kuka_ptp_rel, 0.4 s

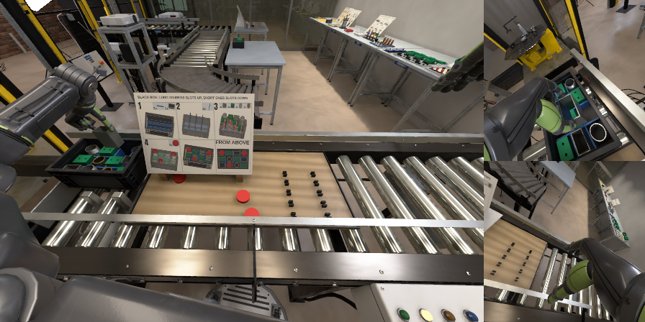R joints 140 64 -92 107 -82 97 -136, 405 -293 435, 0 0 -100, 100 0 0, 96, tips 15 -12 123, 21 106 124, 4 106 125, -13 107 122, -28 104 102. L joints 84 68 -72 71 48 -94 94, 505 623 194, 17 -2 -99, 8 -100 3, 36, tips 16 -12 125, 15 -81 125, 7 -45 63, -10 -43 55, -22 -42 50. Torso joints 459. Base. Head 10 47. Camera 102 16 555, 67 12 -73, 17 -98 0

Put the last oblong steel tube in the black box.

R: PTP_REL {A1 0.11, A2 0.07, A3 0.06, A4 0.17, A5 0.07, A6 0.10, A7 0.11}
L: PTP_REL {A1 0.69, A2 -3.98, A3 -0.57, A4 -7.37, A5 -2.67, A6 1.54, A7 -0.68}
L: GRIP(20.5)
